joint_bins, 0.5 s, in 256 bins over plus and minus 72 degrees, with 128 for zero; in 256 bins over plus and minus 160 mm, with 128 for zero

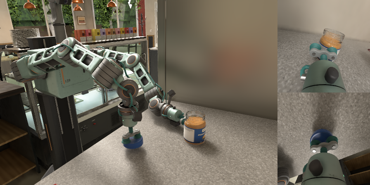R joints 109 -11 -39 46 -63 -44 -111, 704 -224 42, 5 0 -100, -32 -95 -1, 0. L joints 90 -3 39 48 -14 38 131, 844 -22 59, 95 -31 0, -31 -95 -1, 0. Torso joints 603. Camera 1076 -688 419, -55 77 -32, 82 57 -5

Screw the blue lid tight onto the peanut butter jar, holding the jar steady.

137 131 139 119 118 111 123 0 138 133 119 156 114 139 124 0 129
